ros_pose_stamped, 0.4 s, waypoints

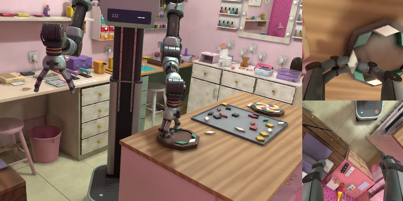R 553 -284 241, 0 0 -100, 0 100 0, 126, tips 0 -75 146, 12 74 147, -12 74 147. L 537 215 49, 0 1 -100, -73 68 1, 16, tips 0 19 130, 12 -15 131, -12 -14 131. Base. Camera 1719 21 629, -94 8 -33, 5 100 8
right_pose: {position: {x: 0.5532, y: -0.2837, z: 0.2409}, orientation: {x: 0.001, y: -1.000, z: 0.000, w: 0.001}}
right_gripper: {position: 0.1261}
right_thumb: {thumb_x: 0.0000, thumb_y: -0.0749, thumb_z: 0.1456}
right_index: {index_x: 0.0115, index_y: 0.0737, index_z: 0.1467}
right_middle: {middle_x: -0.0115, middle_y: 0.0737, middle_z: 0.1467}
left_pose: {position: {x: 0.5371, y: 0.2148, z: 0.0488}, orientation: {x: 0.400, y: -0.916, z: -0.005, w: 0.001}}
left_gripper: {position: 0.0159}
left_thumb: {thumb_x: 0.0000, thumb_y: 0.0186, thumb_z: 0.1298}
left_index: {index_x: 0.0115, index_y: -0.0147, index_z: 0.1307}
left_middle: {middle_x: -0.0115, middle_y: -0.0140, middle_z: 0.1312}
base: {forward: 0.0000, left: 0.0000, turn_left: 0.000}

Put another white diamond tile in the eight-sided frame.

right_pose: {position: {x: 0.5523, y: -0.2831, z: 0.2415}, orientation: {x: 0.001, y: -1.000, z: 0.000, w: 0.001}}
left_pose: {position: {x: 0.5372, y: 0.2164, z: 0.0469}, orientation: {x: 0.399, y: -0.917, z: -0.001, w: -0.001}}
left_gripper: {position: 0.0014}
left_thumb: {thumb_x: 0.0000, thumb_y: 0.0111, thumb_z: 0.1255}
left_index: {index_x: 0.0115, index_y: -0.0084, index_z: 0.1276}
left_middle: {middle_x: -0.0115, middle_y: -0.0077, middle_z: 0.1280}
base: {forward: -0.0001, left: 0.0001, turn_left: 0.000}
